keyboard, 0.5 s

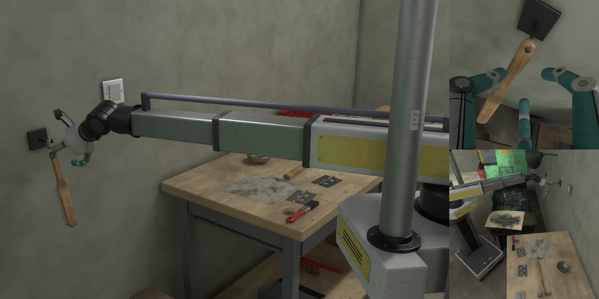R -475 446 1294, -65 56 52, 67 9 74, 57, tips 0 -37 147, 31 18 146, -32 19 147. Camera 722, -1 33 95, 100 2 0

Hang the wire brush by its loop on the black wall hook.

> a2 r18 w27 i3 j4
